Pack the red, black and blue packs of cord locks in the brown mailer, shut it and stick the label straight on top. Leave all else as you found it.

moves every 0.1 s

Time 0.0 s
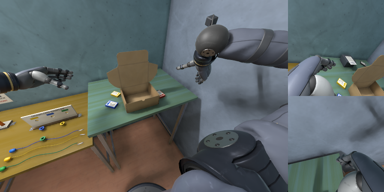C540 R553552358470567568593537504096t515488623i521606624m504606625r487607622l472604602e613519289 L417551339580550533537503407096t515512623i521394624m504394625r487393622l472396602e382583241

hold
B505500506
B515500519
L498501501 B525501532
B526501534
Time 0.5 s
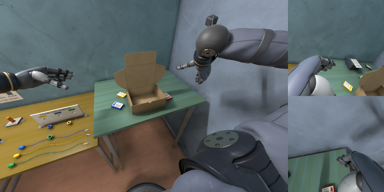C540 R553552358470567568593538504096t515488623i521606624m504606625r487607622l472604602e614519286 L416551339580550533537503407096t515512623i521394624m504394625r487393622l472396602e383583242

R496501502 B517500521
hold
R506497494
hold
hold
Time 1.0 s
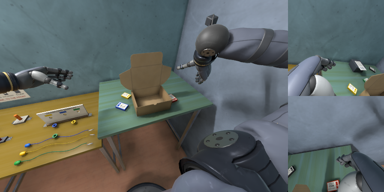C540 R553552357470567568593538504096t515488623i521606624m504606625r487607622l472604602e612519289 L416551339580550533537503407096t515512623i521394624m504394625r487393622l472396602e381584242

R497501503 L497503503
hold
hold
R501500499
hold
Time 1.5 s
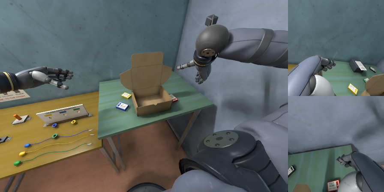C540 R553552358470567568593537504096t515488623i521606624m504606625r487607622l472604602e613519289 L417551339580550533537503407096t515512623i521394624m504394625r487393622l472396602e382583241

hold
Rm500498500
Ri498500500m500481499r500489501l500498501
Ri496500500m500456485r500458494l502476507
Ri495500500m502444462r502436467l506446496
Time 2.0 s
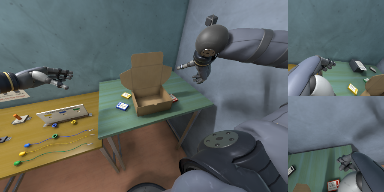C540 R553552358470567568593537504087t515488623i518605624m504574618r487579621l473591608e613519289 L417551339580550533537503407096t515512623i521394624m504394625r487393622l472396602e382583241

Ri496500500m502457456r503447447l507438468
Rm502481467r502475453l504461454
Rr501496475l502487464
Rm500499493
Rm500500496r500501497
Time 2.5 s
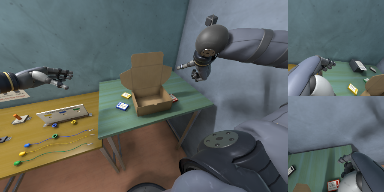C540 R553552358470567568593537504072t515488623i515605624m506544577r490540568l479539563e613519289 L417551339580550533537503407096t515512623i521394624m504394625r487393622l472396602e382583241

Rr500500498l501500498 Lm500502500
Li498500500m500519499r500511501l500502501
Rr500500499l500500498 Li496500500m500544485r500542494l502524507
Rl500500498 Li495500500m502556462r502564467l506554496
Lm502543456r503553448l507562468
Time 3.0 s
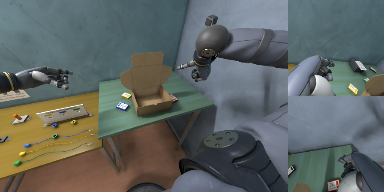C540 R553552358470567568593537504072t515488623i515605624m506544575r490540566l479539561e613519289 L417551339580550533537503407076t515512623i517395624m505446601r488448605l476435606e382583241

Li498500500m502519467r502525453l504539454
Rl500500499 Ll502513464
Lm500501493r500500492
Lm500500496r500500497
Ll501500498
